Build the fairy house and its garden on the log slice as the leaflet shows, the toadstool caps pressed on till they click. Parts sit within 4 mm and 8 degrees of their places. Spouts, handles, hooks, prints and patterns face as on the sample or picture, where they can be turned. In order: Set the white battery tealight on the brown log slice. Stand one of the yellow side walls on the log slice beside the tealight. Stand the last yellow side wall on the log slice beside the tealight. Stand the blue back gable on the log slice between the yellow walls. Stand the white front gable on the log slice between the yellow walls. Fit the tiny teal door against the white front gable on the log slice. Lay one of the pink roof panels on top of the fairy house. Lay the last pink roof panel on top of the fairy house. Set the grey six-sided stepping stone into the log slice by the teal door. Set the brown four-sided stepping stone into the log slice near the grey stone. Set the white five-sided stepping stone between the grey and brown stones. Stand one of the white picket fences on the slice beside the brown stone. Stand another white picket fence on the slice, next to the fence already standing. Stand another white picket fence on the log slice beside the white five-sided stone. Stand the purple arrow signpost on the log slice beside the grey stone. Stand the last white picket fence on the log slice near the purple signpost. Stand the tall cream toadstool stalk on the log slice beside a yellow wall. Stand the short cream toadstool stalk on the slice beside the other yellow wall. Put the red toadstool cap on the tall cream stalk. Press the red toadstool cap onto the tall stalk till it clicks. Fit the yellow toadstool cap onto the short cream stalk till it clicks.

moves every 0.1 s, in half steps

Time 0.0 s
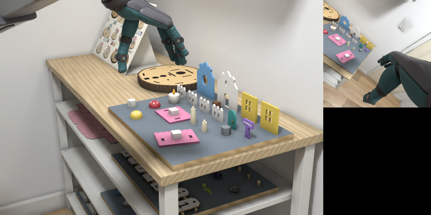C521 R486558456499600501589500546093t515490622i521603619m504605623r487605619l472601598e444515452

R502500502
B502504500
B507515500
B513529500
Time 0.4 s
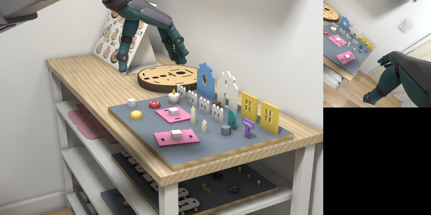C521 R486558460499600501589500546093t515490622i521603619m504605623r487605619l472601598e444515455

B517540501
B520547501
B521549500
B520546500
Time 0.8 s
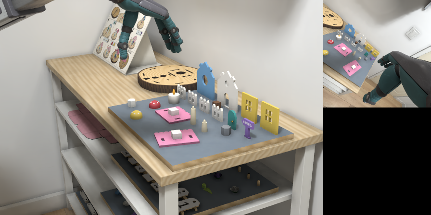C521 R485558483499600500589500546093t515490622i521603619m504605623r487605619l472601598e442515477

B517538501
B512527500
B506513500
hold
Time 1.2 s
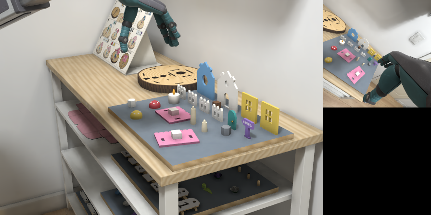C521 R484557495499600500589500546093t515490622i521603619m504605623r487605619l472601598e441515490

hold
hold
hold
hold
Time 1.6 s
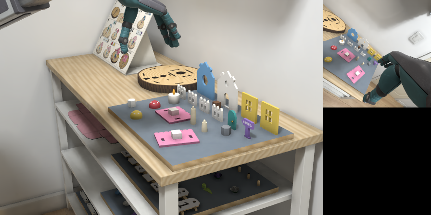C521 R484558494499600501589500546093t515490622i521603619m504605623r487605619l472602598e441515490

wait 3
Ri501500500r500496501
Rm501500500r500473503l501488505
Ri502500500m502500500r501446490l504462505
Rr503439468l508441489
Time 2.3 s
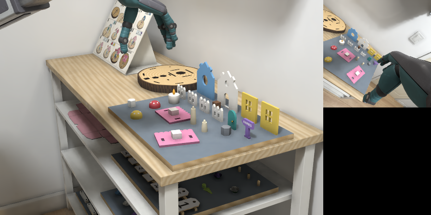C521 R484558494499600501589500546093t515490622i522603619m505605623r487576622l473586604e441515490

Rr504456458l508447470
Rr502481472
Rr501495489l503491484
Rr500499497
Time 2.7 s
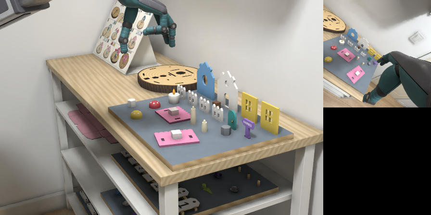C521 R484558494499600501589500546093t515490622i523603619m506605623r491533583l480534576e441515490

R504500509t500503500i500498501m500497500r501498495l502499495
R507502527500502500500t500506500i500495502m500494500
R511508549500508500500t500509500i500492502m500491500
R515522570500518500500t500510500i500490503m500490500r500500499
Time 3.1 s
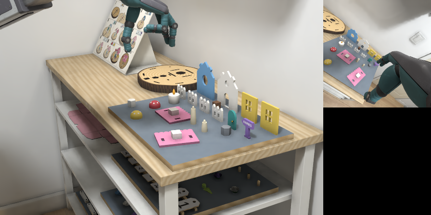C521 R485558499499600501590500544088t515496622i523598621m506599623r492531579l482532571e442516496

R518536584500526500500t500511500i500491502m500489500
R519544588500532500500t500511500i500493502m500489500
R519546588500534500500t500510500i500492501m501490500
R521546588500534498500m501495500
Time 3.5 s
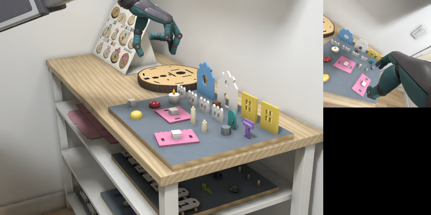C521 R489568518499600500598501522063t515509622i523588623m506586623r492531578l482532571e441524517

R522548585500536498500t500499500m500497500
R522550585500536498500t500499500i500498500
R522552585500534500500t500501500
R520550586500534500500t500501500i500501500m500498500
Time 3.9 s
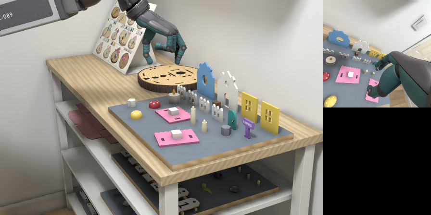C521 R493579537499600500600501495057t515511622i523583623m506583623r492531578l482532571e442534538

R520552586502534500500t500509499i500497500m500494499r500499497l501499498
R516554585502534498500t500501500i501500500m501500500r500500499l501500500
R514556585500536500500t500503500i500501500m500499500
R514556583500536500500t500497500i500500499m500503500
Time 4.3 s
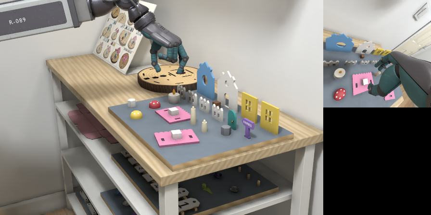C521 R496589553500600500596500472051t515515622i524583623m507580623r492531577l482532570e445543559

R515558581502534500500i500499500l500500501
R515560579502532500500i500499500m500502500
R515560568500526500500
R512556551500516500500
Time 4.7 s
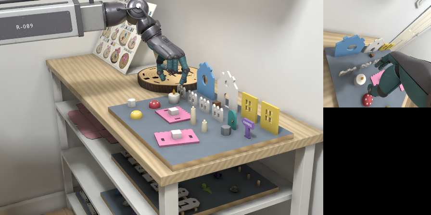C521 R500604573500600499585500447055t515513622i524582623m506582623r492531578l482532571e450554578

R508548531
R502532512
R500518502
hold
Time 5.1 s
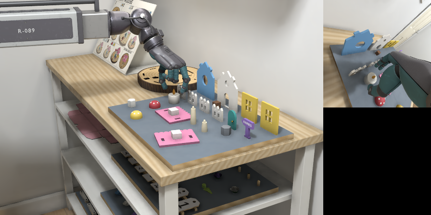C521 R500612577500600500583500444055t515513622i524582623m506582623r492531578l482532571e451560582

R502502500
hold
hold
R500512498500502502500t500502500i500499500m500497500
R498524498t500504500i500497500m500495500
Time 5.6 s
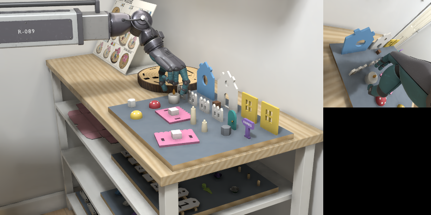C521 R500613576499600500583500444054t515513622i524582623m506582623r492531578l482532571e451561582

R498524498m500495500
R500518500t500503500i500497500m500495500
R502514500i500497500m500495500
R502510500t500502500m500495500
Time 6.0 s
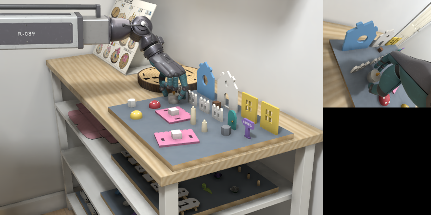C521 R500618576499600500583501444044t515517622i524578623m506574623r492531578l482532571e451565582

Ri500496500m500495500
Rt500503500i500494500m500495500
Ri500494500m500495500
Rt499504500i500493500m500495500
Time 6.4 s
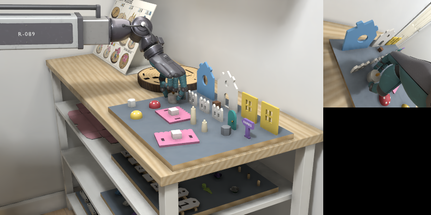C521 R500618576499600500583501444035t516520622i524572623m506568623r492531578l482532571e451565582

Rt499504500i500493500m500495500
Rt500501500i500493500m500498500
Rt500499500i500493499m500500499
Rt500506499i500497499m500497499l501500500
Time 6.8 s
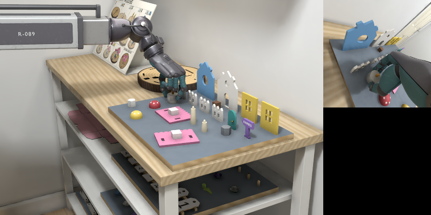C521 R500618576499600500583501444032t515519622i524566623m506567623r492531578l482532571e451565582

Rt501514497i499495499m500494498r500499497l501500497
Ri499496499r500499496l502499496
R500498502t502515497i499493499m500493498r500499496
R499486504r500499496l502500496
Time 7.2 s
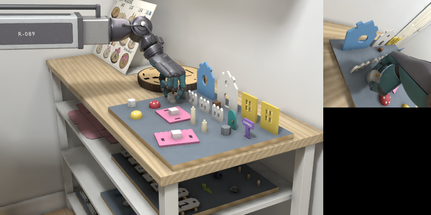C521 R500617577499600500583501444029t515522622i524566623m507566623r492530574l483531567e451565582

R496472513r500499496l502499496
R487468539r500499496l501499496
R480468569r500499496l501499496
R480472589r500499496l501500497
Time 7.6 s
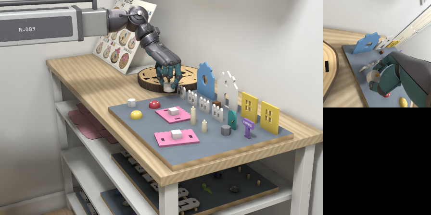C521 R497611585499600500583500444029t515522622i524566623m507566623r492529571l483530562e448559589

R486480596t501516496i499492498m499492497r500499496l501500497
R497484600502500502500t501517496i498491498m499491497r500499496
R507488602t502519494i498490497m499490496r499500496l500501498
R515492603
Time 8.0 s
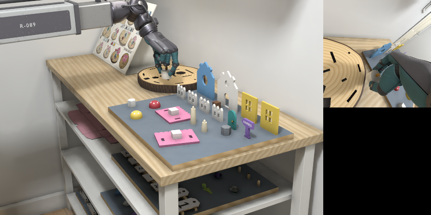C521 R495607607499600500583501444029t515522622i524565623m506565623r492528567l484530558e449556608

R523494599i499490498r499500497l500501499
R533496600t501519495r500500497
R539500597502500502500
R542504594
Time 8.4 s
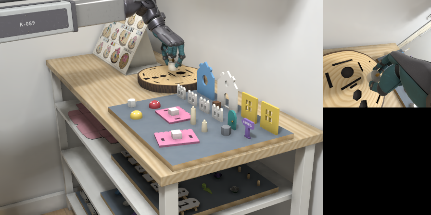C521 R502606632498600500582501443028t515522622i524565623m506565623r492528564l483531557e457555628

R541508588
R533520569
R525530544
R514528518
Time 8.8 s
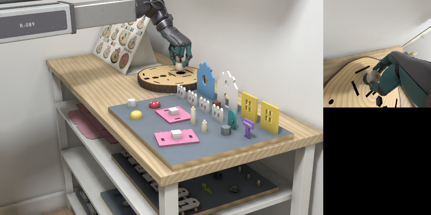C521 R509611646498600500582502443028t515522622i524565623m506565623r492528564l483531557e465559642

R503518504
R500508498502500500500
hold
hold
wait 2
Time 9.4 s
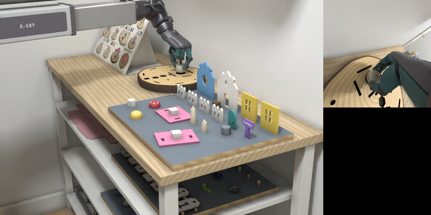C521 R509613646499600501582502443028t515522622i524565623m506565623r492528564l483531557e465561642

hold
hold
R504500497
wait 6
R500500500498500500500
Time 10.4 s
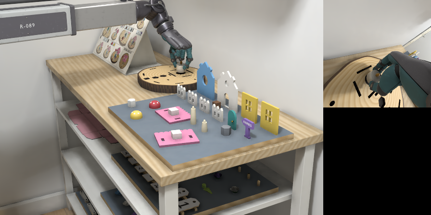C521 R509613646499600501582502443028t515522622i524565623m506565623r492528564l483531557e465561642

R498502502496500501500
R498504502494500501500
R498506500
R500506500
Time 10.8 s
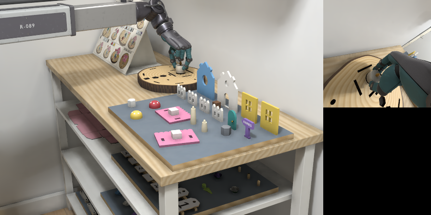C521 R508614646498600498582500443028t515522622i524565623m506565623r492528564l483531557e465562644

R502506500
R502506498
R500508498
R500508500
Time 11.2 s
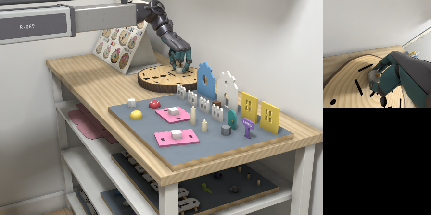C521 R508616646498600498582500443028t515522622i524565623m506565623r492528564l483531557e465563644

R502508500
R502510500
R502510498
hold
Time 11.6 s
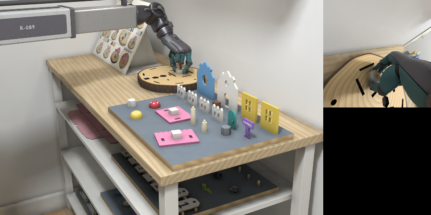C521 R509617646498600498582500443028t515522622i524565623m506565623r492528564l483531557e465565644

hold
Rt500518496
Rt500509498i499495499m500496498r500500499
R502500500t501500500i500501500m500501500r500500499
Rt500499500r499500500
R500498500r499500500
Rt500499500i500501500m500501500r500500499
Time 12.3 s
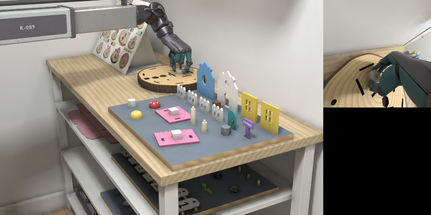C521 R508617646498600498582500443032t515520622i524567623m506567623r492528565l483531557e465565644

R502496498t500499500r500500499
R502496498t500495500i500506500m500506500r500500501l500500502
R502494500t500494500i500510500m500509500r500500505l500500506
R502484500t500497500m500508500r499502509l500500505
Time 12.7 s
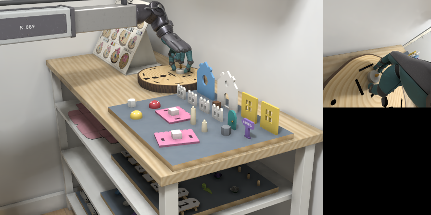C521 R509616646498600498582500443045t515515622i524575623m506574623r492528568l482531560e465564644

R502472498t499500500i500504500l500501508
R503466493t500502500r500501505l500501504
R504470491t500503500r500501503l500501504
R505482493r500501503
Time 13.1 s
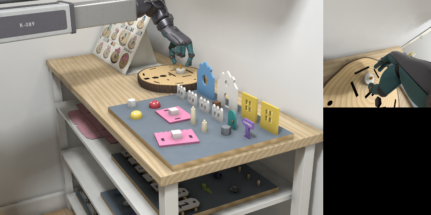C521 R509609645498600498582500443045t515517622i524577623m506577623r492530575l482532566e465558643

R503494495r500501503l500501505
hold
Rl500501502
Rl500500501
Rt500497501i499504500m500497499
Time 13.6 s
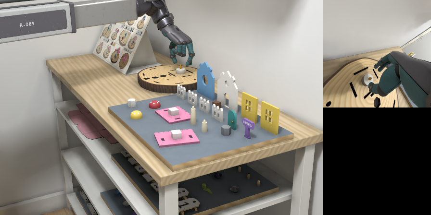C521 R509609645498600498582500443044t515518622i524577623m506577623r492531578l482532569e465558643

Rt500489501i497513499m499487496
Rt500480501i494521497m499469480l500500501
Rt500477499i493521495m500467471
Rt500483498
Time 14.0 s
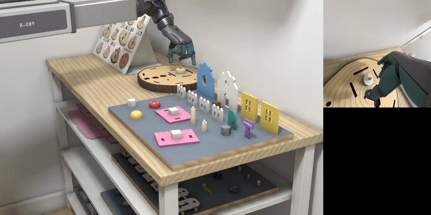C521 R509609645498600498582500443061t515496623i518600620m505543600r492531578l482532570e465558643

hold
Rm501495492
Ri499501500m501497493
R504498497t500503500i499499500
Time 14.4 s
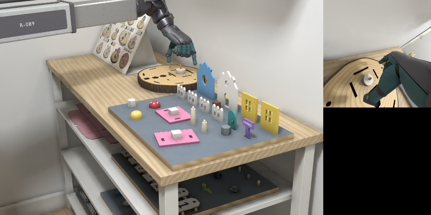C521 R509609645498600498582500443064t515491622i516603618m506537588r492531578l482532570e465558643

R511488484t500507501i499496502
R524478467500502500500t500507500i500493502
R541472446500506500500t500506500i500492502
R554472429502510500500t500505500i500494502
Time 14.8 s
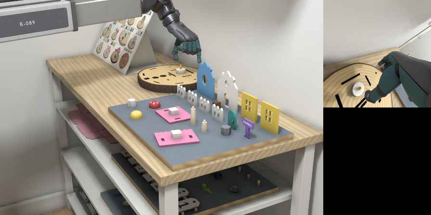C521 R516604636498600498581501441052t515499622i515595621m506537587r492531578l482532570e470554637

R558474418502512500500i500502500
R557478414500512498500t500510501i500496501m500499497r500499497l501500498
R555480412498514498500t500501500i500501500m500499500r499500500l500500501
R553480413500516500500m500500501
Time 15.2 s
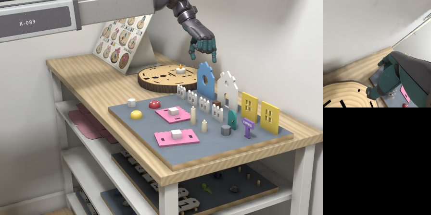C521 R528599617498600499574501433046t515504622i515594621m506536586r491531578l482532570e482550624

R550480411500516500500t500504500i500494501m500500501r500500499l500500501
R548482408500514498500t500498500i500499500m500500501r501500500l501501501
R546484408500514498500t500501500i500498500r500500499
R541484407500514500500t500496500i500502500r499500500
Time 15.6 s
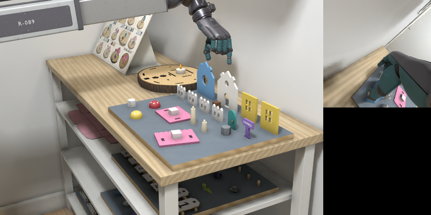C521 R539595597498600500566501425045t515504622i515592621m506536587r491531578l482532570e493546608

R537484405500514500500r499500500
R535484404500514498500
R532484400498514498500r500500499
R528486399498514500500
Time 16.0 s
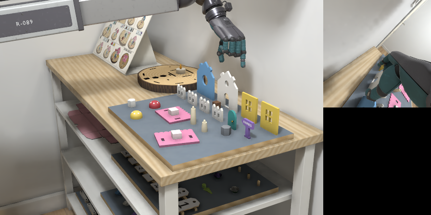C521 R546592575499600500558501418048t515502622i515593621m506536587r491531579l482532571e502543592

R524488400500516500500
R520490399500516498500
R515492397500514498500
R513496398500512500500
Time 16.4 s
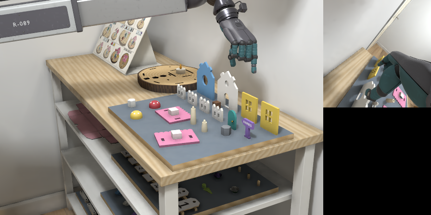C521 R550590552499600501548501412048t515501622i515593621m506536587r491532579l482532571e509541574

R512504400500510500500
R509516409498508500500
R506538444
R501554484
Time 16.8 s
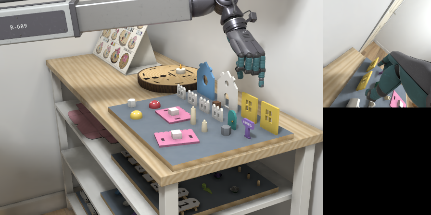C521 R552594537499600501544501410048t515501622i515593621m506536587r491532579l482532571e512544559

R500546500
R501528504
R500510502
hold
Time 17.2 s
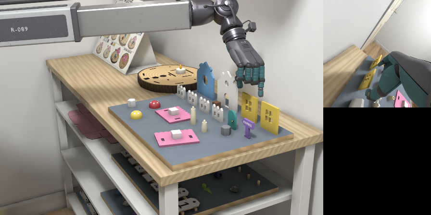C521 R552601537499600500544501410048t515501622i515593621m506536587r491532579l482532571e512550559

hold
hold
hold
R500500502
hold
R500500502
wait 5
R500502500
R500508500
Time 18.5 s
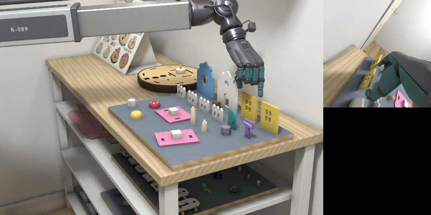C521 R552601537499600500544501410048t515501622i515593621m506536587r491532579l482532571e512551559

R500512500
R500512502
R500510502
R500510500
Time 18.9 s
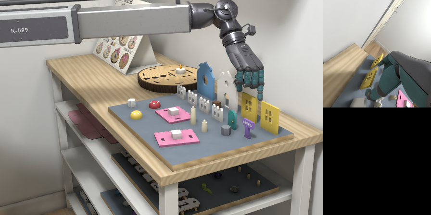C521 R552604537499600500544501410048t515501622i515593621m506536587r491532579l482532571e511553559

R500512500
R502510500
R502508500
R500506500
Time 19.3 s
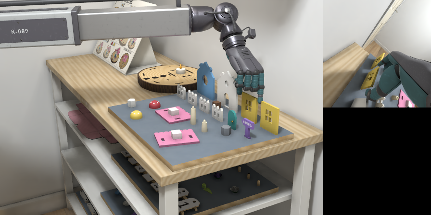C521 R552606537499600500544501410048t515501622i515593621m506536587r491532579l482532571e512555559

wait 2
Ri500499500
Rt500504500i500496501
Rt500507499i500493501
Rt500510499i500491501
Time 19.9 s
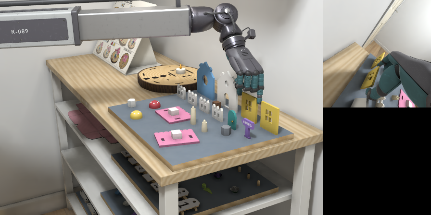C521 R552606537499600500544501410043t515505622i515589622m506536587r491532579l482532571e511555559

Rt500510500i500490501
Rt500504501
Rt501510500i501482500m500499497r501499497l501499498
Rt501522497i502471498m500498496r501499496l501499496
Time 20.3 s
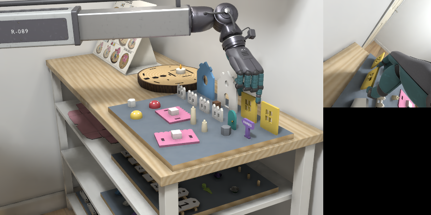C521 R552606537499600500544501410038t515507623i515584623m506536586r491531578l482532570e512555559

R500502502t502529495i503467496m500498496r500499496l502499496
Rt502530495m500498496r500499496l502499496
Rt502531494i503468495m500498496r500499496l502500496
Rm500499496r500499496l501499496
